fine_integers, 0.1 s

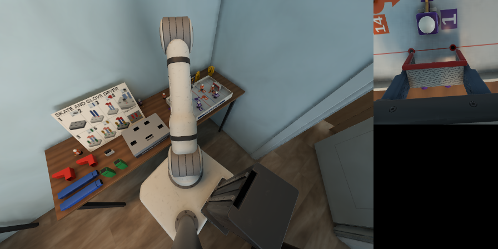R 407 -345 855, -2 -1 -100, -98 19 2, 67. Base. Head -49 58. Camera -31 98 1584, 35 -40 -85, -76 -65 0
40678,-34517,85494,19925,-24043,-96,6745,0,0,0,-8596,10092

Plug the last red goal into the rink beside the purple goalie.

40967,-34549,85033,19987,-24118,-31,5751,-4,0,1,-8593,10092
